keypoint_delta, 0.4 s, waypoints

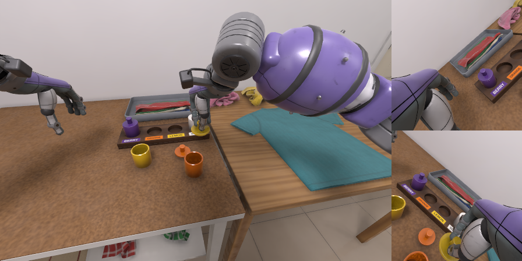R 11 229 355, 0 100 3, -35 -2 94, 8, tips 16 34 124, 22 57 126, 4 56 125, -12 51 122. L -328 216 354, 0 100 3, -1 3 -100, 72, tips 15 -3 124, 21 -90 126, 4 -90 125, -13 -91 121. Base. Head -11 35. Camera 367, 0 58 81, 100 0 0

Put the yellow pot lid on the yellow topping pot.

R434507496497500508500500492t502511497i499491496m500497499r500500500 L461494457503500495498501504t500500500i500500500m500500500r500500500 B500500500
